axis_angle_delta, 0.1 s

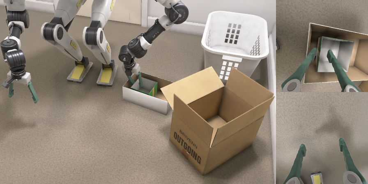R 498 -208 192, 0 -12 -99, 0 -99 12, 124. L 146 328 85, -18 21 -96, 31 94 15, 40. Camera 1455 588 1176, -74 -14 -66, -19 98 0

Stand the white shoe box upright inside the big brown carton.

right position: 0.0 0.0 0.0
left position: 0.0 0.2 3.1; rotation: -0.19 -0.04 -0.98 2.6
